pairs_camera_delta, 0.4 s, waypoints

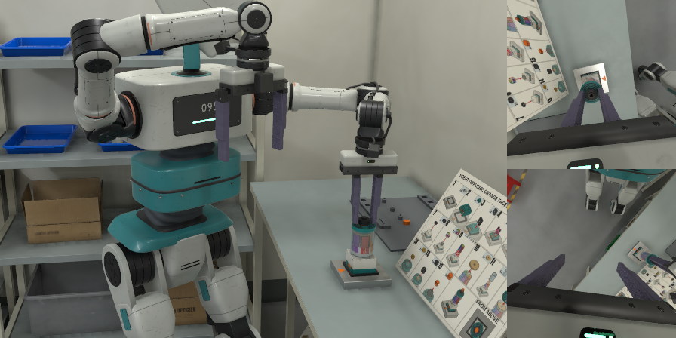R -4 -41 1228, -2 95 32, 78 -19 60, 128. L 270 119 1479, -1 95 31, -100 1 -7, 33. Base. Camera 1514, 1 -95 -31

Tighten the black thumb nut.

L: position x=+0 y=+1 z=+0 rotation rx=+0.7 ry=-45.9 rz=-14.7 | base forward=+0 left=+0 turn_left=+0.0
